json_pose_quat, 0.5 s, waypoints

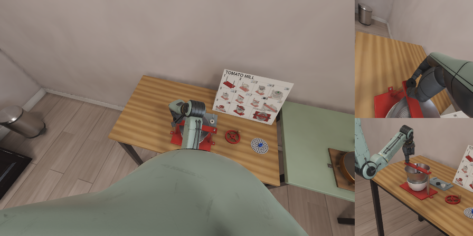R 534 120 201, 0 0 -100, 73 68 0, 13, tips 19 33 148, 21 76 150, 8 54 75, -14 51 68. Camera 97 14 941, 51 11 -85, 22 -98 0
{"arm": {"position": [0.534, 0.120, 0.201], "rotation": [0.000, -0.400, -0.917, -0.002], "gripper": 0.013, "thumb": [0.019, 0.033, 0.148], "index": [0.021, 0.076, 0.150], "middle": [0.008, 0.054, 0.075], "ring": [-0.014, 0.051, 0.068]}}

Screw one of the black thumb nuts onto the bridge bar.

{"arm": {"position": [0.532, 0.119, 0.200], "rotation": [-0.001, -0.690, -0.724, -0.003], "gripper": 0.000, "thumb": [0.023, 0.046, 0.145], "index": [0.022, 0.065, 0.147]}}
